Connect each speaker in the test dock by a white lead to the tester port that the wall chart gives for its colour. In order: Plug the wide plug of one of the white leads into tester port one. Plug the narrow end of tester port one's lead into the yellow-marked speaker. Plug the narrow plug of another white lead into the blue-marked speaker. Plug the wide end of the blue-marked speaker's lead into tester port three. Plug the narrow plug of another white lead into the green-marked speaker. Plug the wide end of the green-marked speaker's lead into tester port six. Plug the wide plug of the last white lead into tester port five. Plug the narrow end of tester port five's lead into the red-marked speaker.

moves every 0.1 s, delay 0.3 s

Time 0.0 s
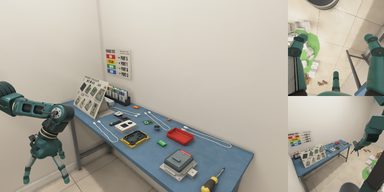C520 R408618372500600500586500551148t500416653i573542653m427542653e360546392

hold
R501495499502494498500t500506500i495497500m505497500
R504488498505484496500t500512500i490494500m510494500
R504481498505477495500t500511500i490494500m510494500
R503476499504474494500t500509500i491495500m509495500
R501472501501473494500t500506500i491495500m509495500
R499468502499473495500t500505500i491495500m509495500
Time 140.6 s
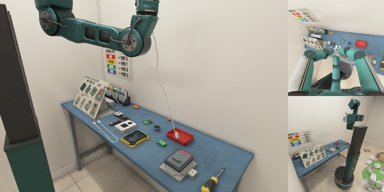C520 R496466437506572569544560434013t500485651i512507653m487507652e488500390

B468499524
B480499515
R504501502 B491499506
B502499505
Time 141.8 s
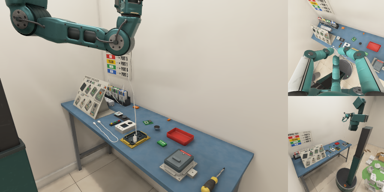C520 R476466450490572569558560445013t500485651i512507653m487507652e479500404

R499500502 B568504557
B567504556
B564504552
B559503548
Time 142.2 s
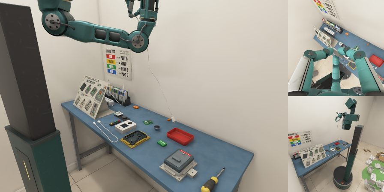C520 R484466487480572567566560455013t500485651i512507653m487507652e493500441

B552503541
R498499496 B544502535
B535502528
B524501518
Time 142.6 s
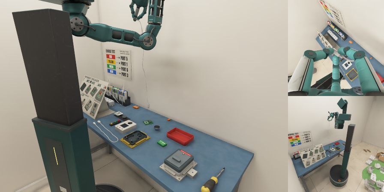C520 R485466525469572562572560466013t500485651i512507653m487507652e501500480

B513501509
hold
hold
R500499495
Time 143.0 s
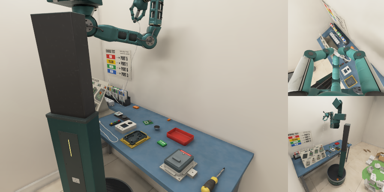C520 R483467546464572559575560472013t500485651i512507653m487507652e503500503

hold
hold
hold
B500500500
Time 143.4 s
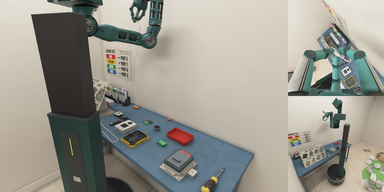C520 R483466545464572559575560473013t500485651i512507653m487507652e504500504

hold
hold
hold
hold
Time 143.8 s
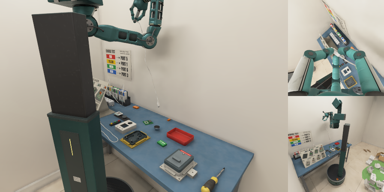C520 R483466547464572559575560473013t500485651i512507653m487507652e504500504

hold
hold
hold
hold
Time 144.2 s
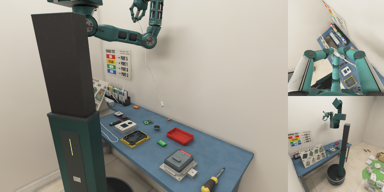C520 R483466546464572559575560473013t500485651i512507653m487507652e504500503

hold
hold
hold
hold
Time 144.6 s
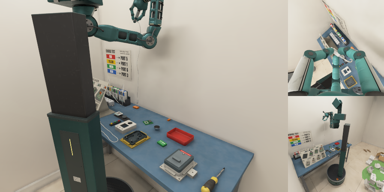C520 R483466546464572559575560473013t500485651i512507653m487507652e504500504

hold
hold
hold
hold
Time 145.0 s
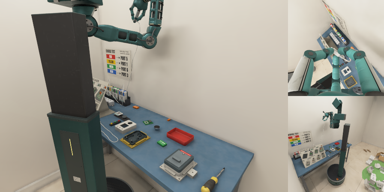C520 R483466546464572559575560473013t500485651i512507653m487507652e504500504

hold
hold
hold
hold
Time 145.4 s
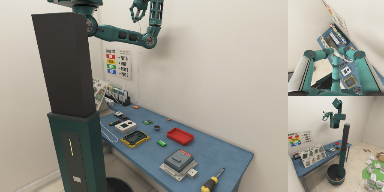C520 R483466546464572559575560473013t500485651i512507653m487507652e504500504

hold
hold
hold
hold
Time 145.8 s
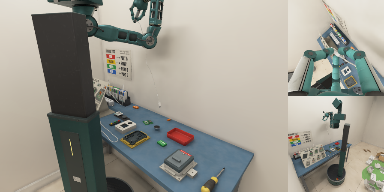C520 R483466546464572559575560473013t500485651i512507653m487507652e504500504

hold
hold
hold
hold
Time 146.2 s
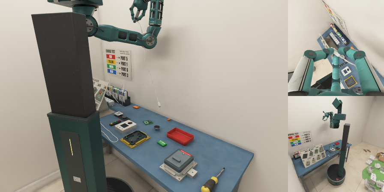C520 R483466546464572559575560473013t500485651i512507653m487507652e504500504

hold
hold
hold
hold
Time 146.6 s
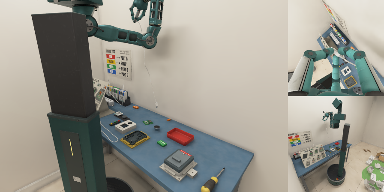C520 R483466546464572559575560473013t500485651i512507653m487507652e504500504

hold
hold
hold
hold
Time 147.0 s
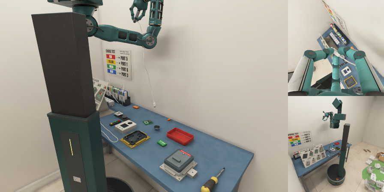C520 R483466546464572559575560473013t500485651i512507653m487507652e504500504

hold
hold
hold
hold
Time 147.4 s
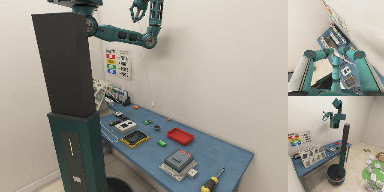C520 R483466546464572559575560473013t500485651i512507653m487507652e504500504

hold
hold
hold
hold
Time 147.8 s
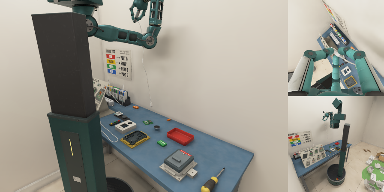C520 R483466546464572559575560473013t500485651i512507653m487507652e504500504

hold
hold
hold
hold
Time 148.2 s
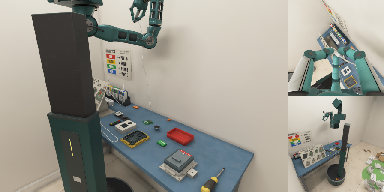C520 R483466546464572559575560473013t500485651i512507653m487507652e504500504

hold
hold
hold
hold
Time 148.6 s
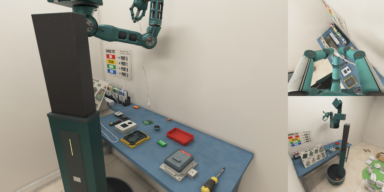C520 R483466546464572559575560473013t500485651i512507653m487507652e504500504

hold
hold
hold
R500512501
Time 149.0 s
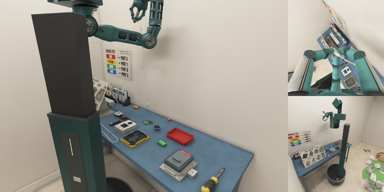C520 R483466546464572559575560473013t500485651i512507653m487507652e504500504

R501525503
R501530504
R501530505
R500530505
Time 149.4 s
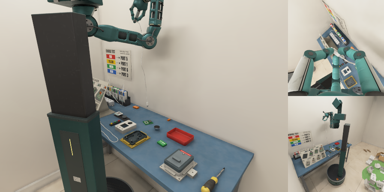C520 R483468546464572559575560473013t500485651i512507653m487507652e503502503

R500530504
R501529503
R499530504
R492534512500500498500
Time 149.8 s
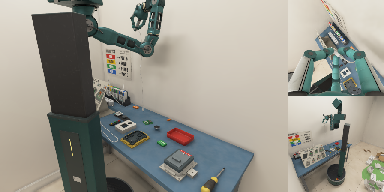C520 R483481548464572559575560473013t500485651i512507653m487507652e499514504

R484537520499500497500
R478540525499499497500
R476543528499499497500
R476545528499499497500
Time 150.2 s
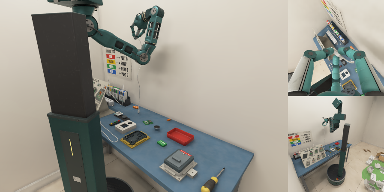C520 R482495551464572560575560473013t500485651i512507653m487507652e493525505

R476546528499498497500
R476546528499497497500
R476546528498497497500
R476546528497497496500
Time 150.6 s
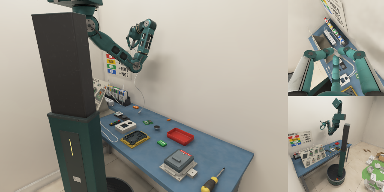C520 R473513562467574558578556473013t500485651i512507653m487507652e479539511

R476547528497496495500
R476547528497495495500
R476547528496495494500
R476546528496494492500
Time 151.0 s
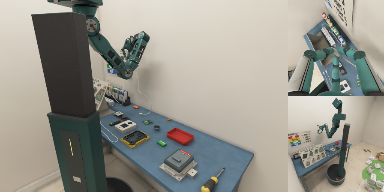C520 R462533574468578554582551475013t500485651i512507653m487507652e463549514

R477544529496492490500
R477541531496491487500
R478536532497490484500
R479530533498489481500
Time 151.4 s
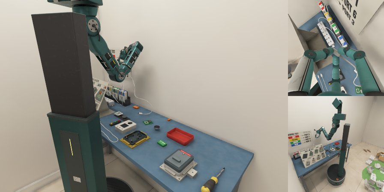C520 R452554586471584547588542479013t500485651i512507652m487507652e451554516

R480524533499488479500
R481519532499486478500
R483515530499485477500
R484516528499484476500
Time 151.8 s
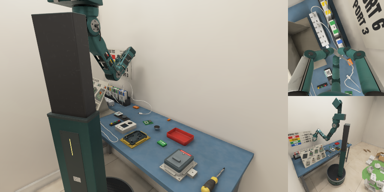C520 R443570599484591538598520492013t500485651i512507652m487507652e443553524

R485518525499484477500
R486521522498483477500
R488524519498483477500
R490526516498483477500
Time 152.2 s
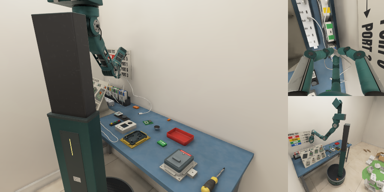C520 R436579612508593536598487514013t500485651i512507652m487507652e435548535

R492527513498482478500
R494527510498482478500
R495525508498484480500
R497515504499490487500
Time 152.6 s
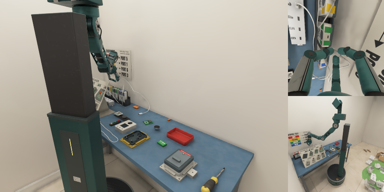C520 R431589621530588537581456538013t500485651i512507652m487507652e426543541

R499505501
hold
hold
hold
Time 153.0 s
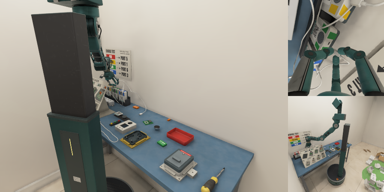C520 R429599624544579543556439556013t500485651i512507652m487507652e419541544

hold
R501500500
hold
hold
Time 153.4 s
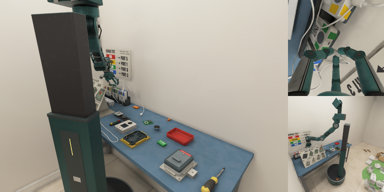C520 R429599624544579543556438556013t500485651i512507652m487507652e419541543

hold
R499506503
R497511505
R497510504
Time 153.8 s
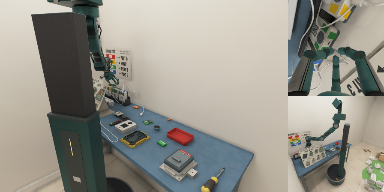C520 R430599624544579543556439555013t500485651i512507652m487507652e419541543

R499506501
R501504498
R503504497
R503503498
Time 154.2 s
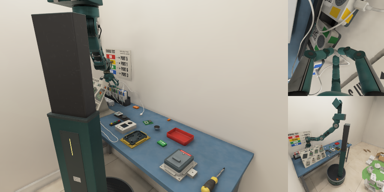C520 R429602626544579543556438555013t500485651i512507652m487507652e418539545

R501502499
R499502498
R497501498
R496501497
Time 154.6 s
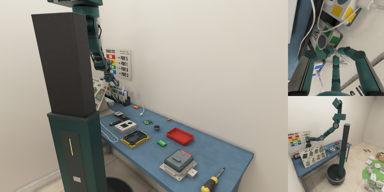C520 R430604625544579543556438555013t500485651i512507653m487507652e419540545

R496500497
R495500496
R495500497
R497501498
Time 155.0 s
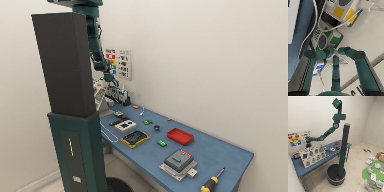C520 R429604624544579543556438555012t500485651i512507653m487507652e418541544

hold
hold
hold
R500500500
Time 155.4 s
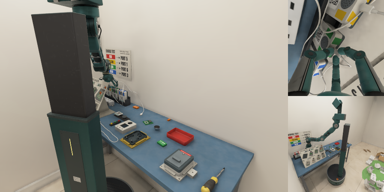C520 R427604623544579543556438555012t500485651i512507653m487507652e418542543

hold
hold
Rt500503499i492496496m507496497
Rt500513493i480489487m519489488
Rt500523486i468482474m531482475
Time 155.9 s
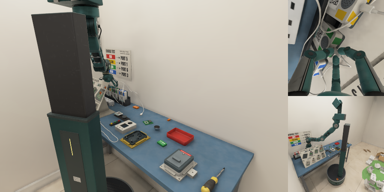C520 R427604623544579543556438555012t500485651i512507653m487507652e417542542

Rt500524483i464479466m536479467
R499501500t500514490
Rt500504497i469482474m530482475
Rt500507495i465480468m535480468
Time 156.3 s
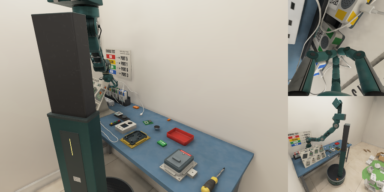C520 R427604623544579543556438555002t500498645i511507652m489506651e417542542

hold
hold
hold
hold
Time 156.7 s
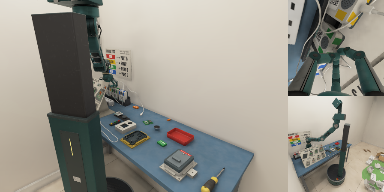C520 R427604623544579543556438555002t500503642i511506651m489506651e417542542

hold
R499503499
R499505499
R499507499t500507494
R499509499
R499510499
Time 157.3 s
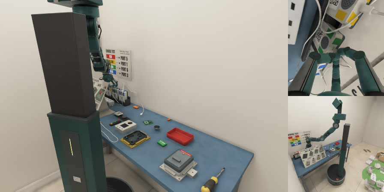C520 R427604623544579543556438555002t500503642i511506651m489506651e417542542

R499510499
R500508500
hold
R500507499
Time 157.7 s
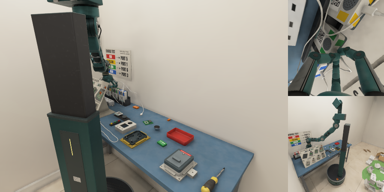C520 R427606623544578544556438555002t500504641i511506651m489506651e417542542

R500506500
R501501500
R501497500
R501496501i465480467
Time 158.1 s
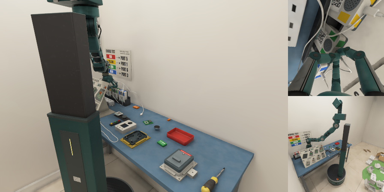C520 R427606623544578544556438555003t500504641i511506651m489506651e417542542

R501496501
hold
hold
hold
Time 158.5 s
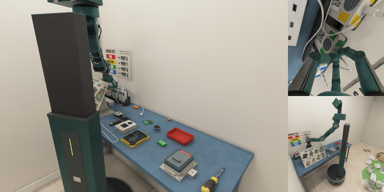C520 R427606623544579543556439556002t500504641i511506651m489506651e417542542

hold
hold
hold
hold
